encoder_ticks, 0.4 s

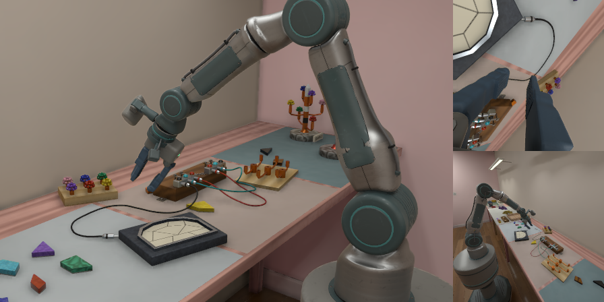R joints 0 18 111 -3 18 80, 645 -2 131, 54 -2 -84, 82 24 52, 36. Torso joints 101. Base. Camera -200 1020 604, 48 -83 -29, -86 -51 3
2045,2256,3314,2008,2250,2953,36,101,0,0,2048

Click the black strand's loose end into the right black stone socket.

1972,2295,3258,1906,2331,3314,36,101,0,0,2048
